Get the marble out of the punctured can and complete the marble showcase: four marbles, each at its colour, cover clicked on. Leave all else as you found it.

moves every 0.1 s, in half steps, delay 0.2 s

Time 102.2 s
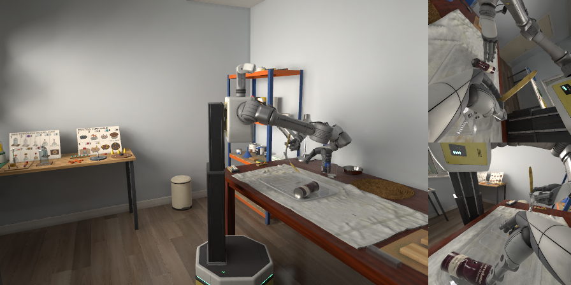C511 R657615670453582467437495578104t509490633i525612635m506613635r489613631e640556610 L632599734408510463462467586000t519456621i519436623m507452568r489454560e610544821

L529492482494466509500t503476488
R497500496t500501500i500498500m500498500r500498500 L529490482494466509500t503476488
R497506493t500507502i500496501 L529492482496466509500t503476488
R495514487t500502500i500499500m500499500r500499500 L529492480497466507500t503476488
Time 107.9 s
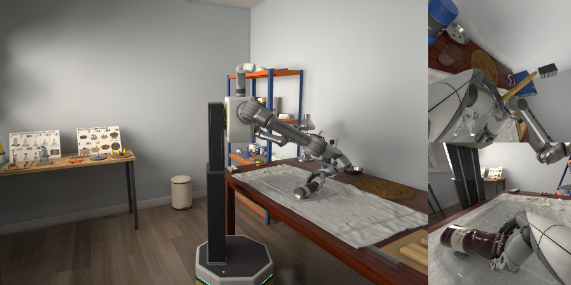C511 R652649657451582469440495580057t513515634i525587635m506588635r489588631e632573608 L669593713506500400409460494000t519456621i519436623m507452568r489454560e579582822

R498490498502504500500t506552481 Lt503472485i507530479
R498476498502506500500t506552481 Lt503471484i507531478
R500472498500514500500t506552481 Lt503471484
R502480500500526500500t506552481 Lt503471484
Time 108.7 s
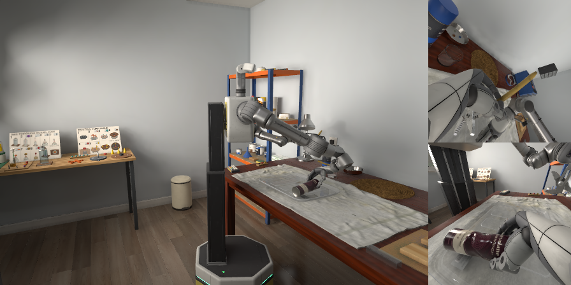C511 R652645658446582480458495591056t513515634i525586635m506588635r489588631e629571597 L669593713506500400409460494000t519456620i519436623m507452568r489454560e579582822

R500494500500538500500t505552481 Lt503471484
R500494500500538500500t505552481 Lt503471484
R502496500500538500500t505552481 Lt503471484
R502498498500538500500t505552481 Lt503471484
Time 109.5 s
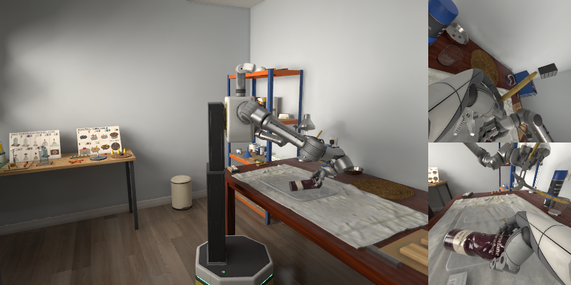C511 R654643659443582511512495599056t513515634i525586635m506588635r489588631e618571578 L669593713506500400409460494000t519456620i519436623m507452568r489454560e579582822

R500498500500536500500t505552481 Lt503471484
R500498502500538500500t505552481 Lt503471484
R498500502500538500500t505552481 Lt503471484
R498498500500538500500t505552481e478488470 Lt503471484
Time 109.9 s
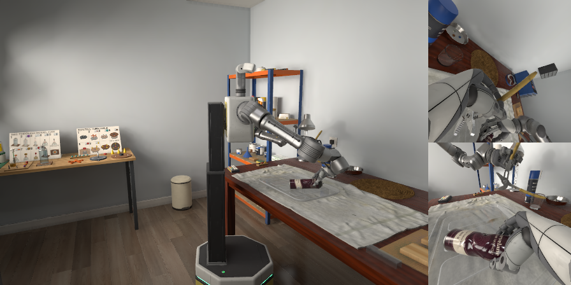C511 R655643660448582525539496592056t513515634i525586635m506588635r489588631e612570570 L669593713506500400409460494000t519456620i519436623m507452568r489454560e579582822

R498498500500538500500t505552481 Lt503471484
R498498500500538500500t505552481 Lt503471484
R498500500500536500500t505552481 Lt503471484
R500500500500538498500t505552481 Lt503471484
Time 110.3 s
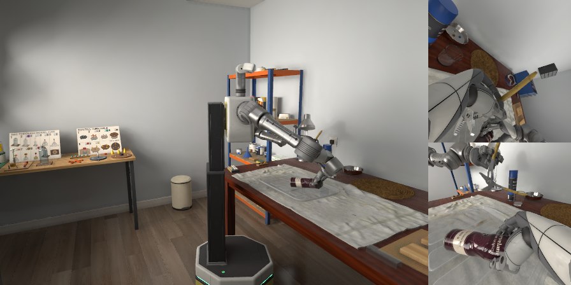C511 R656644661457582538563497578056t513515634i525586635m506588635r489588631e607567563 L669593713506500400409460494000t519456620i519436623m507452568r489454560e579582822

R497500505500538498500t505552481 Lt503471484
R493500507502536500500t505552481 Lt503471484
R493502507502536500500t505552481 Lt503471484
R497504505500538500500t505552481 Lt503471484
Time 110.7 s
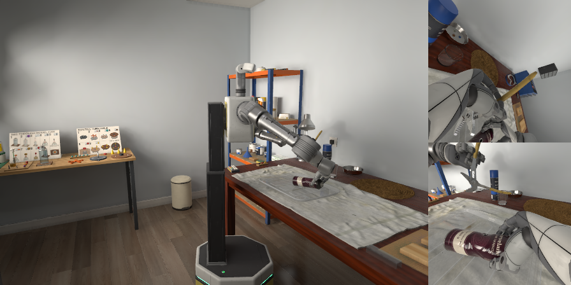C511 R656644662469582548581497558056t513515634i525586635m506588635r489588631e599571559 L669593713506500400409460494000t519456620i519436623m507452568r489454560e579582822

R498506502500538500500t505552481 L494502481500496492500t503471484
R500508502500538498500t505552481 L490510447502494479500t503471484
R500510502500540498500t505552481 L486516419504492469500t503471484i507531477
R500510502500540500500t505552481 L485516409504490467500t503471484
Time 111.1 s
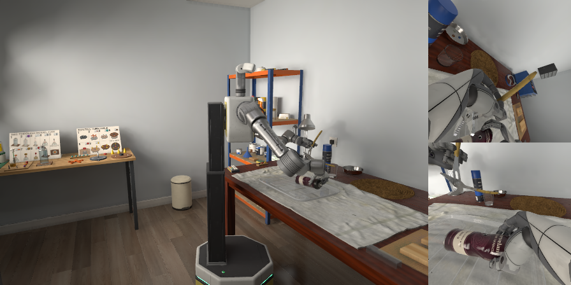C511 R657644663482582555594497535056t513515634i525586635m506588635r489588631e581590563 L669593710508500400407463493000t519456620i519436623m507452568r489454560e577590817

R498512500498534500500t505552481 L483518410504490467500t503471484
R498516500498524500500t505552481 L483518412504490467500t503471484
R500520500498514500500t505552481 L486520417502490467500t503471484
R500524500t505552481e493514516 L488520425503492471500t503471484
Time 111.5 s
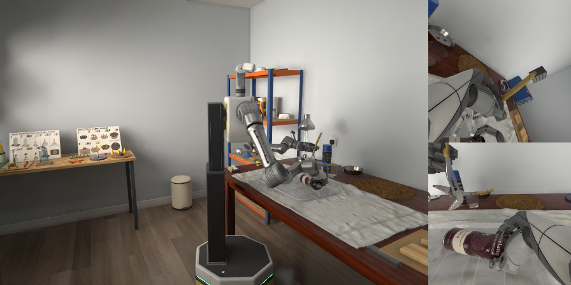C511 R657646664497581558599497511056t513515634i525586635m506588635r489588631e567604573 L666598692514501401402487486000t519456620i519436623m507452568r489454560e568613791

R500518500t505552481e499506506 L490522437502494479500t503471484
R498510500498500498500t505552481e501504504 L495524452502496487500t503471484
Rt505552481 L497526464500498492500t503471484
Rt505552481 L499526474t503471484
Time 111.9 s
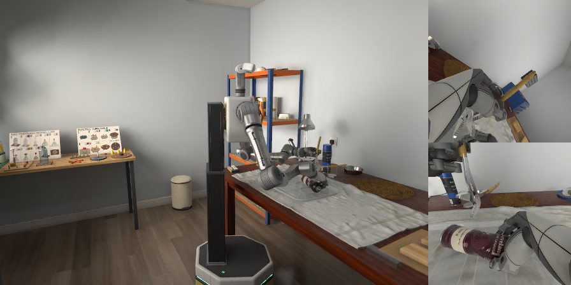C511 R658649664499581559600496507056t513515634i526586635m506588635r489588631e566606575 L664602677519500402402504481000t519456621i519436623m507452568r489454560e560623769

Rt505552481 L501520484t503471484
Rt505552481 Lt503471484
Rt505552481 Lt503471484
Rt505552481 Lt503471484
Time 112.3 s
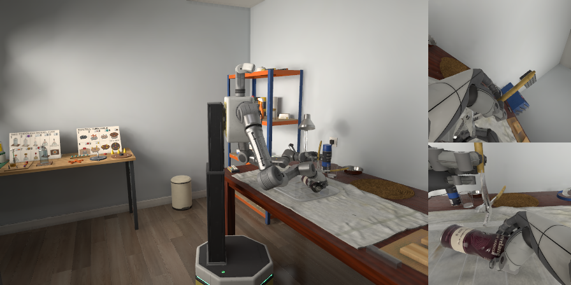C511 R658649664499581559600496507056t513515634i526586635m506588635r489588631e566606575 L664608671520499402402507480000t519456621i519436623m507452568r489454560e558624762

Rt505552481 Lt503471484
Rt505552481 Lt503471484
Rt505552481 Lt503471484
Rt505552481 L501498504t503471484
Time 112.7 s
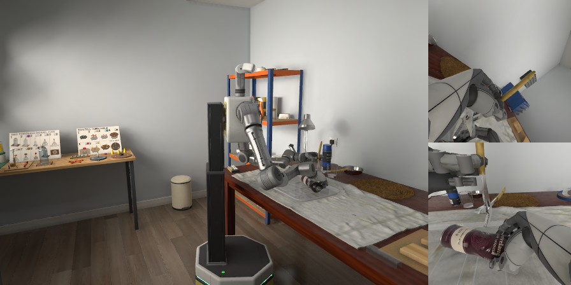C511 R658649664499581559600496507056t513515634i526586635m506588635r489588631e566606575 L664608672520499402402506480000t519456621i519436623m507452568r489454560e558624763

Rt505552481 Lt503471484
Rt505552481 L499498504t503471484
Rt505552481r501492499 Lt503471484
Rt505552481 Lt503471484
Rt505552481 Lt503471484
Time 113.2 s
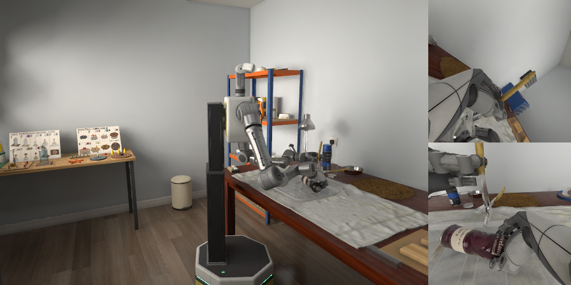C511 R658649664499581559600496507056t513515634i526586635m506588635r489588631e566606575 L665608672520499402402506480000t519456621i519436623m507452568r489454560e558624763

Rt505552481 L490502500500500490500t503471484
Rt505552481 L477508498500500480500t503471484
Rt505552481 L469512496499500474500t503471484
Rt505552481 L467512496499500474500t503471484
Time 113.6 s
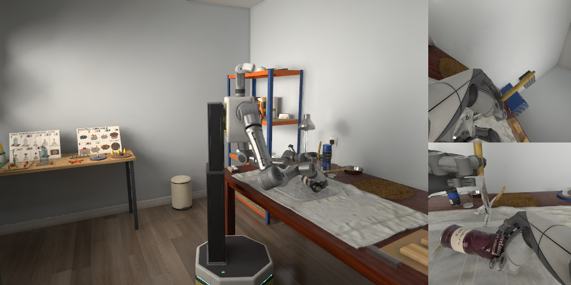C511 R658649664499581559600496507056t513515634i526586635m507588635r490588631e566606575 L663609672520498402403513480000t519456621i519436623m507452568r489454560e555625760

Rt505552481 L469514498499502476500t503471484
Rt505552481 L471512499499502476500t503471484e471502465
Rt505552481 L478512500501500482500t503471484e478502470
Rt505552481 L483512497500500490500t503471484
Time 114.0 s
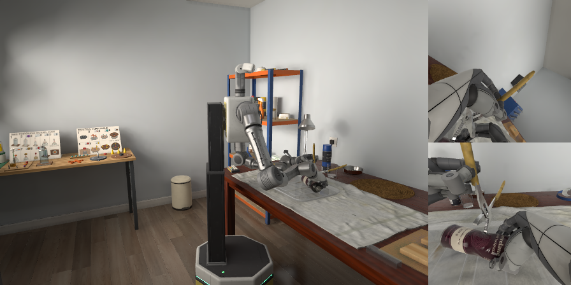C511 R658649664499581559600496507056t513515634i526586635m507588635r490588631e566606575 L656611671518494402407530481000t519456621i519436623m507452568r489454560e547626753

Rt505552481 L487508498t503471484
Rt505552481 L488506500t503471484
Rt505552481 L486502501t503471484
Rt505552481 L486502501t503471484
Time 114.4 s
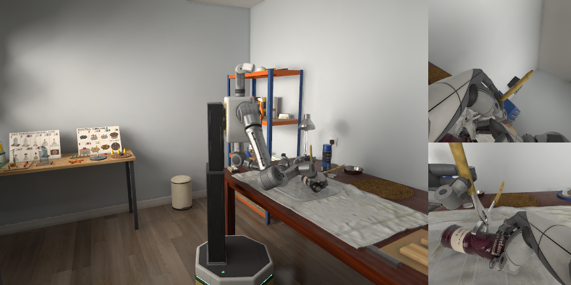C511 R658649664499581559600496507056t513515634i526586635m507588635r490588631e566606575 L653614671518493402408533481000t519456621i519436623m507452568r489454560e544626750

Rt505552481 L490506502t503471484
Rt505552481 L494512501t503471484
Rt505552481 L498512502500500502500t503471484
Rt505552481m500482496 L505508503499500506500t503471484
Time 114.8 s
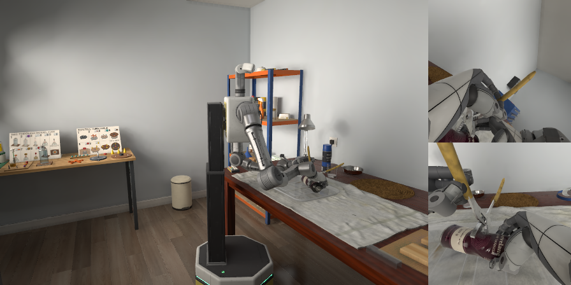C511 R658649664499581559600496506056t513515634i526586635m506588636r490588632e566606575 L651615671518493402408534481000t519456620i519436623m507452568r489454560e542626750

Rt505552481 L507506503499500506500t503471484
Rt505551481i497468492 L505506503501500504500t503471484
Rt505551481 Lt503471484
Rt505551481 Lt503471484
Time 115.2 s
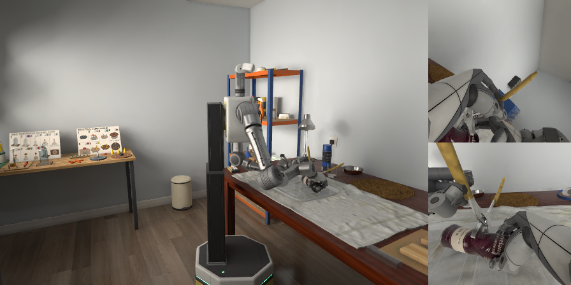C511 R658649664499581558600497506056t513515634i526587635m506589636r489588632e567606575 L652615670518493402407531481000t519456620i519436623m507452568r489454560e542626750

Rt505551481 Lt503471484
Rt505551481 L511504504500500510500t503471484
Rt505551481 L521500504499500518500t503471484
Rt505551481 L527500505498500523500t503471484
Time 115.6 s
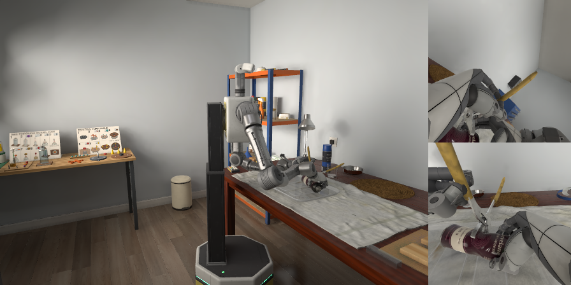C511 R658649664499581558600497506056t513515634i526587635m506588636r489588632e567606575 L652615671518494402406529481000t519456620i519436623m507452568r489454560e543626751

Rt505551481 L527502505499498525500t503471484
Rt505551481 L525502505499498527500t503471484
Rt505551481 L526502507499500527500t503471484
Rt505551481 L527506505499500527500t503471484
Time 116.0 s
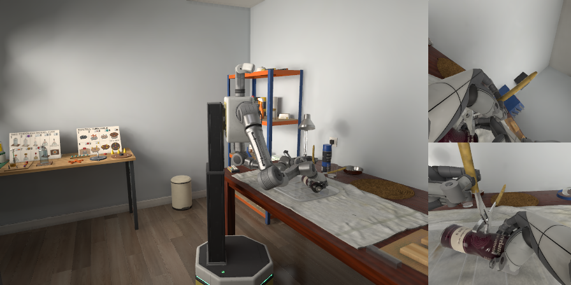C511 R658649664499581558600497506056t513515634i526587635m506588636r489588632e567606575 L658613671519496402403513480000t519456620i519436623m507452568r489454560e549626757

Rt505551481 L530508506497498527500t503471485
Rt505551481 L527508505497498527500t503471485
Rt505551481 L527508505499500527500t503471485
Rt505551481 L527512505499500527500t503471484
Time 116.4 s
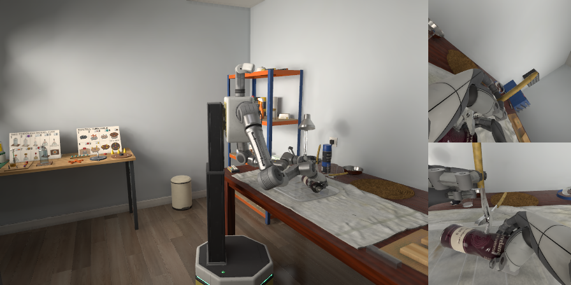C511 R658649664499581558600497506057t513515634i526587635m506588636r489588632e567606575 L664613672520497402402494480000t519456620i519436623m507452568r489454560e557624763

Rt505551481 L530514506499500527500t503471484
Rt505551481 L527514505499498529500t503471484
Rt505551481 L527514503499498529500t503471485e553480531
Rt505551481 L525516503499500529500t503471485e553478531
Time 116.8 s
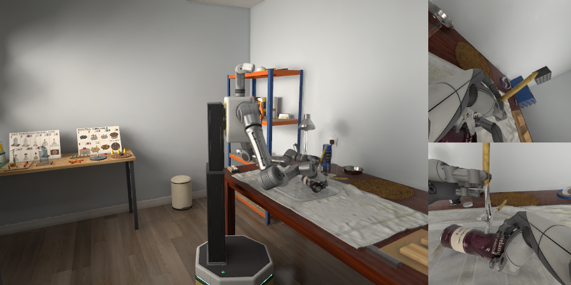C511 R658650664498581558600497506057t513515633i526587635m506588636r489588632e567606575 L670614672520500402405476481000t519456620i519436623m507452568r489454560e568621769

Rt505552481 L525520505499500529500t503471485e550478525
Rt505552481 L523520504499500527500t503471484e545478522
Rt505552481 L523520504499498527500t503471484
Rt505552481 L515518503500498520500t503471485
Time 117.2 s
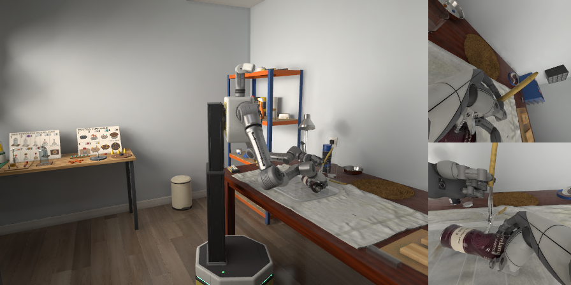C511 R658650664498581558600497506057t513515633i526587635m506588636r489588632e567606575 L675616672519502402411458482000t519456620i519436623m507452568r489454560e579616775

Rt505552481 Lt503471485
Rt505552481 Lt503471485
Rt505552481 Lt503471485
Rt505552481i496469492 Lt503471485
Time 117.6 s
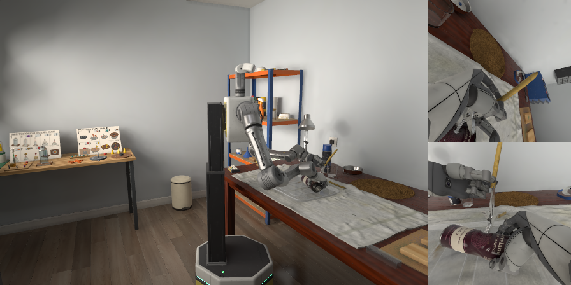C511 R658649664498581558600498506057t513515633i526587635m506588636r489588632e567606575 L678617672519504402415451482000t519456620i519436623m507452568r489454560e583614776

Rt505552481 L486504501502500489500t503471484
Rt505552481 L474498501503500475500t503471484
Rt505552482i498469493 L465492499502500469500t503471485
Rt505552482 L463492497502500467500t503471485
Rt505552482 L463492497501498465500t503471484
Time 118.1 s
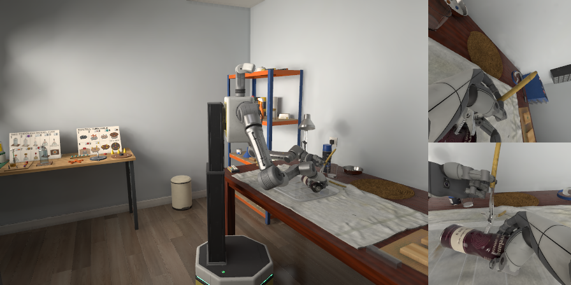C511 R658649664499581558600497507057t513515634i524586635m506588636r489588632e566606574 L675616673519503402410461481000t519456620i519436623m507452568r489454560e576618774

Rt505552481 L461494497503498465500t503472484
Rt505552481 L459496498503500465500t503472484
Rt505552481 L457498498501500463500t503472484
Rt505552481 L457498498501500463500t503472485
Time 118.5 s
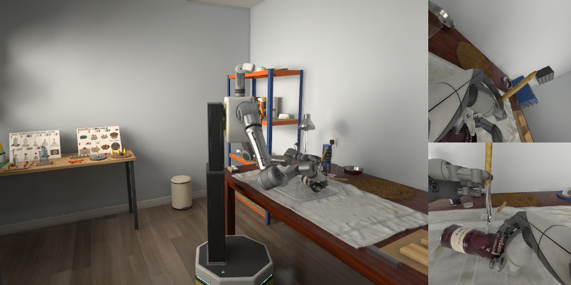C511 R658649664499581558600496507057t513515634i525586635m506588636r490588632e566606575 L667613672520500402403485480000t519456620i519435623m507452568r489454560e562623767

Rt505552481 L455500498501500465500t503472485
Rt505552481 L455502498501500465500t503471485
Rt505552481 L455500498501500465500t503471484
Rt505552481 L465502499501500475500t503471484
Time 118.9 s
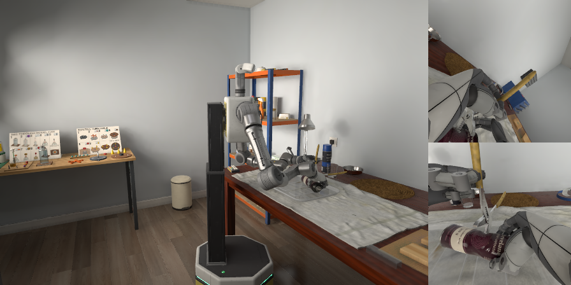C511 R658649664499581558600496507057t513515634i525586635m507588636r490588632e566606575 L658613671519497402402510481000t519456620i519436623m507452568r489454560e548626758

Rt505552482 L479504498t503471484
Rt505552482 L488508500t503472484
Rt505552482 L490508500t503472484
Rt505552481 L504504501498500509500t503472484
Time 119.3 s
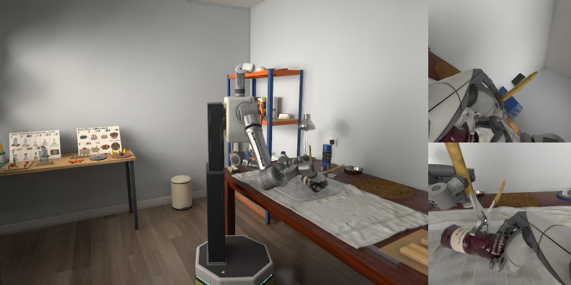C511 R658649664499581558600496507057t513515634i525586635m507588636r490588632e566606575 L652614671519495402405524481000t519456620i519436623m507452568r489454560e542626753

Rt505552482 L525498503498500519500t503472485
Rt505552482 L534496506497500527500t503472485
Rt505552482 L534498506497500529500t503472485
Rt505552482 L532500506499500529500t503472485
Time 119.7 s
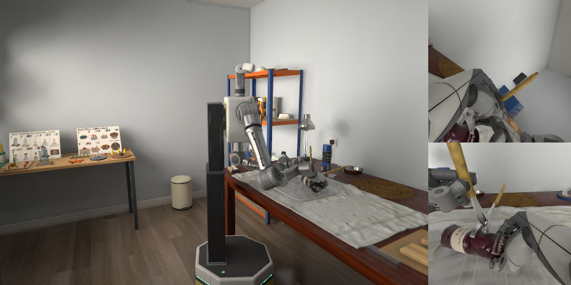C511 R658649664499581558600496507057t513515634i525586635m507588636r490588632e566606575 L655614671519495402403515480000t519456620i519436623m507452568r489454560e547626757

Rt505552482 L531500504499500529500t503472485
Rt505552482m501482495 L529502505500500531500t503471485
Rt505552482 L529506505500500531500t503471485e557484542
Rt505552482 L530506506497500529500t503472484e559482542
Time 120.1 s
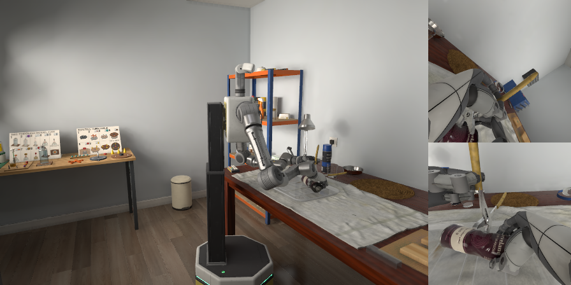C511 R658649664499581558600497507057t513515634i525587635m506588636r489588632e567606575 L662613671519498402402494481000t519456620i519436623m507452568r489454560e557624765

Rt505552482m500482495 L529508505497498529500t503472484e560480537
Rt505552482 L529510505499498529500t503471485e559478533
Rt505552482 L529512505499500529500t503471485e557476530
Rt505552482 L529514505499500529500t503472485
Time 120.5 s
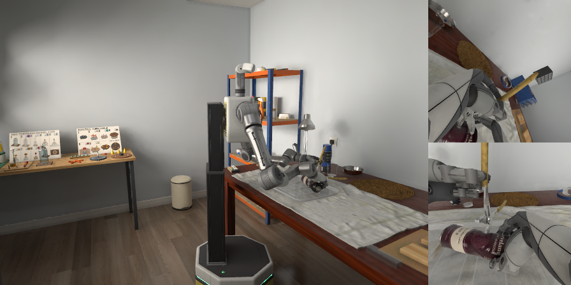C511 R658649664498581558600497507057t513515634i525587635m507588636r489588632e567606575 L668614672520500402406473481000t519456620i519436623m507452568r489454560e570620772

Rt505552482 L529514505500500531500t503471485
Rt505552482 L527516503500500531500t503471485
Rt505552482 L525518503499500529500t503471485
Rt505552482 L523520504499500529500t503471484
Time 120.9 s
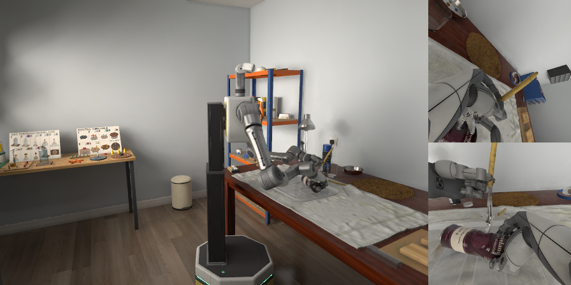C511 R658650664498581558600498507057t513515634i525587635m507588636r489588632e567606574 L675616672519503402413454482000t519456620i519436623m507452568r489454560e581614777

Rt505552482 L523522504497500529500t503471484
Rt505552482 L521522504499500527500t503471485i507531478
Rt505552482 L517520503500500522500t503471485
Rt505552482 L509516502501498516500t503471485e526482507
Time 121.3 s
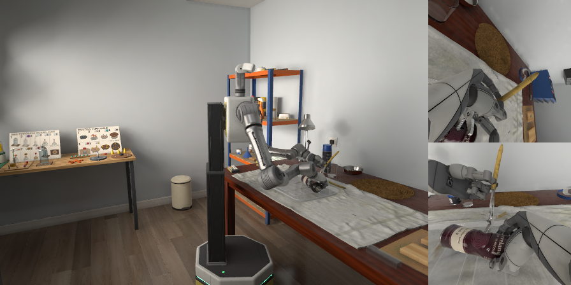C511 R658649664498581558600498507057t513515634i525587635m507588636r489588632e567606574 L680619673518505402424437483000t519456620i519436623m507452568r489454560e591609780

Rt505552482 Lt503471484e513492504
Rt505552482 Lt503471484
Rt505552482 Lt503471484
Rt505552482 L496506501500500500500t503471485
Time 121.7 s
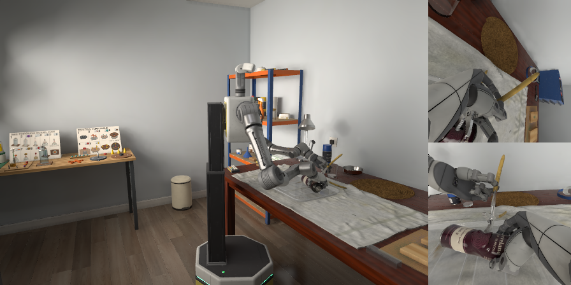C511 R658649664498581558600498507057t513515634i525587635m507588636r489588632e567606574 L682620673518507402430431482000t519456620i519436623m507452568r489454560e594606781

Rt505552482 L486500501502500489500t503471485
Rt505552482 L473492499501500475500t503471485
Rt505552482 L465486497502500467500t503471485
Rt505553482 L461484497503500465500t503471485
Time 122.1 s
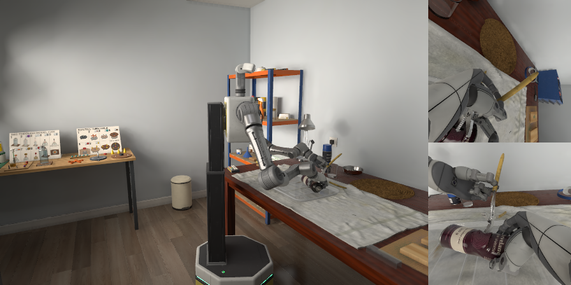C511 R658649664498581558600497507057t513514634i525586635m507588636r490588632e567606574 L680619673518506402424437482000t519456620i519436623m507452568r489454560e591609781

Rt505552482r500492499 L461486497503500465500t503471485
Rt505552482 L459488498501500465500t503471484
Rt505552482 L456490496501500465500t503471484
Rt505553482 L457490498501500463500t503471484
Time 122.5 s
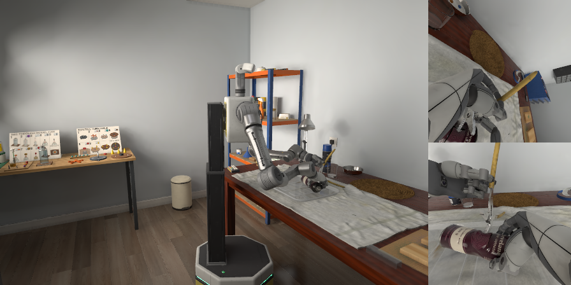C511 R658649664499581558600496507057t513514634i525586635m507588636r490588632e566606575 L673615672519503402411458481000t519456620i519436623m507452568r489454560e578616776

Rt505552482 L457492498501500463500t503471484
Rt505552482 L459494498501500463500t503471484
Rt505552482 L458496496501500463500t503471484
Rt505552482 L458498496501500465500t503471484
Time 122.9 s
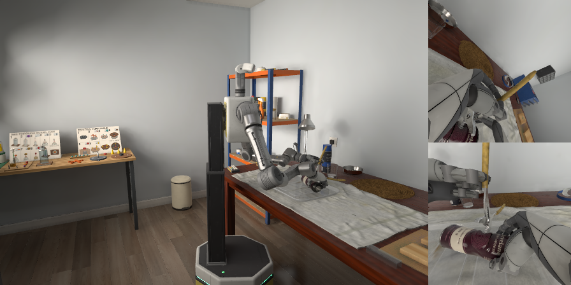C511 R658649664499581558600496507057t513514634i525586635m507588636r490588632e566606575 L665614672520500402403483481000t519456620i519436623m507452568r489454560e562622769

Rt505552482 L467502498501500475500t503471484
Rt505552482 L480502500t503471484
Rt505552482 L492502502t503471484
Rt505552482 Lt503471484
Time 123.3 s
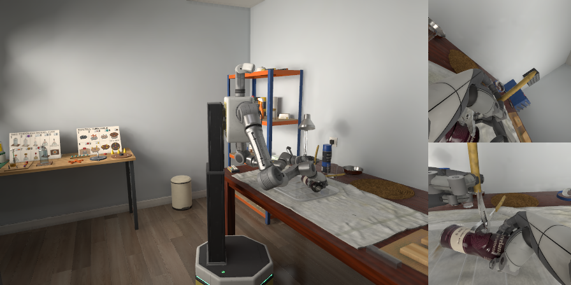C511 R658649664499581558600496507057t513514634i525586635m507588636r490588632e566606575 L658614671519498402402500481000t519456620i519436623m507452568r489454560e551625762

Rt505552482 L498500500t503471484
Rt505552482 Lt503471484
Rt505552482 Lt503471484
Rt505552482 L511500502500500508500t503471484
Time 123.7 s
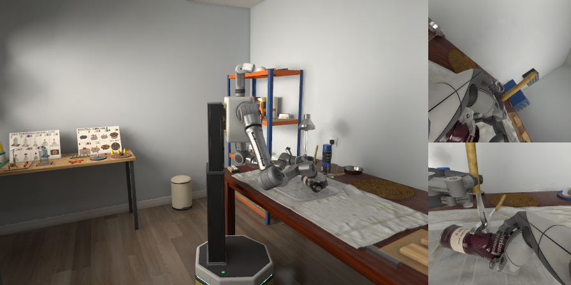C511 R658649664499581558600496507057t513514634i525586635m507588636r490588632e566606575 L658614671519498402402500481000t519456620i519436623m507452568r489454560e551625762

Rt505552482 L525500503498500521500t503471484
Rt505552482 L532500506497500527500t503471484
Rt505552482 L532502506497498529500t503471484e559484542
Rt505552482 L529502505499500529500t503471485e563480541
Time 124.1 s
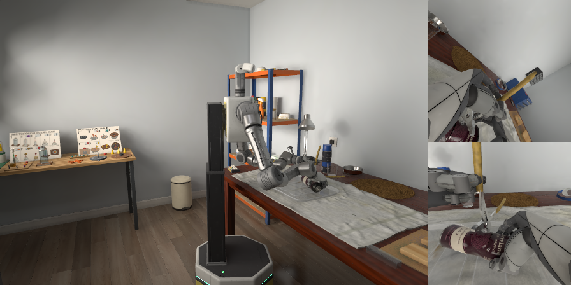C511 R658650664499581558600497507057t513515634i525586635m507588636r489588632e566606575 L662614671519499402403487481000t519456620i519436623m507452568r489454560e558624766

Rt505552482 L529502505499500527500t503471485e562478537
Rt505552482 L529504505499500527500t503471484e561476533
Rt505552482 L529506505499500529500t503471484e561474529
Rt505552482 L527508503497500529500t503471484e558472526
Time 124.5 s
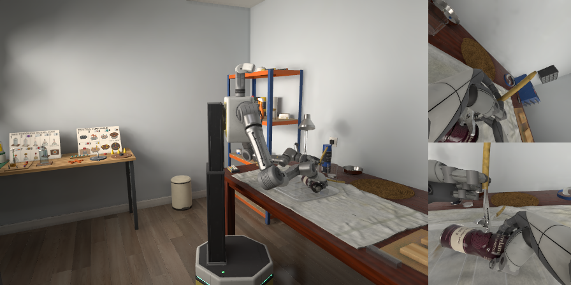C511 R658650664498581558600497507057t513515634i525586635m507588636r489588632e567606574 L669615672520501402407467481000t519456621i519436623m507452568r489454560e571619774

Rt505552482 L527508503497500527500t503471484e557472524
Rt505552482 L527510505499500527500t503471484
Rt505552482 L527514503499500529500t503471484
Rt505552482 L527516503499500529500t503471484
